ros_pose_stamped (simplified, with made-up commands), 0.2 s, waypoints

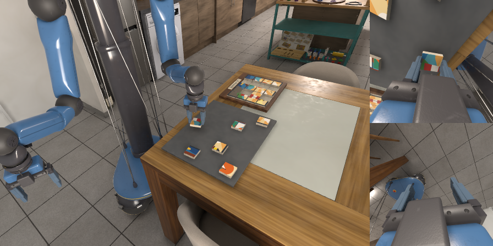R 446 -457 854, 0 0 -100, 0 -100 0, 94. L 393 175 819, 0 -1 -100, -73 -68 0, 49. Base. Camera 1068 -208 1452, -69 33 -64, 49 87 -8
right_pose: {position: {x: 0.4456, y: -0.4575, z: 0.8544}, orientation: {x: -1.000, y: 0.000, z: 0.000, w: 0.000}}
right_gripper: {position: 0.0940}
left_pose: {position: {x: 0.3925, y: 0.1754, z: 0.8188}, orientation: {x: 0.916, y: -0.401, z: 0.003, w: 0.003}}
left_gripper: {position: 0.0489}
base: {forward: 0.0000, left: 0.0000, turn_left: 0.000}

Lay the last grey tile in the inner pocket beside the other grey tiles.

right_pose: {position: {x: 0.4454, y: -0.4571, z: 0.8547}, orientation: {x: -1.000, y: 0.000, z: 0.000, w: 0.000}}
left_pose: {position: {x: 0.3804, y: 0.2248, z: 0.8193}, orientation: {x: 0.974, y: -0.228, z: -0.001, w: 0.000}}
left_gripper: {position: 0.0359}
